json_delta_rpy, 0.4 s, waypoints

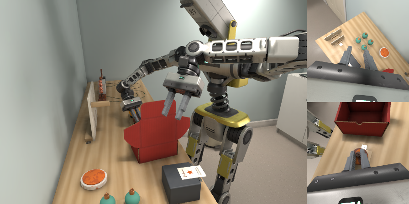R 359 -242 90, -2 69 -72, 100 4 0, 16. L 529 204 331, 62 17 -77, 26 -97 0, 36. Base. Camera 909 612 585, -56 -74 -36, -79 61 -1

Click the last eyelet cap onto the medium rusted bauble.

{"right": {"position": {"x": -0.8, "y": -0.7, "z": -0.9}, "rotation": {"roll": -0.7, "pitch": 0.0, "yaw": -0.2}, "grip": 0.00}, "left": {"position": {"x": 1.4, "y": -0.7, "z": -0.4}, "rotation": {"roll": 0.0, "pitch": 0.1, "yaw": -0.2}}, "base": {"forward": 0.1, "left": 0.0, "turn_left": 0.0}}
